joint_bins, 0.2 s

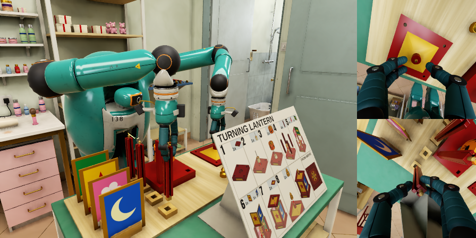R joints 99 38 -65 67 90 -98 -81, 569 -98 196, 1 0 -100, -65 76 -1, 14, tips 0 -16 145, 12 16 146, -12 15 146. L joints 98 80 -95 116 -85 70 -14, 414 281 92, 0 0 -100, 37 -93 0, 38, tips 0 28 145, 12 -27 147, -12 -27 146. Torso joints 471. Base. Camera 1000 -415 459, -74 61 -30, 64 77 -1

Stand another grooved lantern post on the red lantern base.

133 122 129 139 131 126 203 0 128 128 128 128 128 128 128 128 128 128 128 128 128 128 128 128 76 128 128 128 128 128 128 128 128 128 128 128 128 128
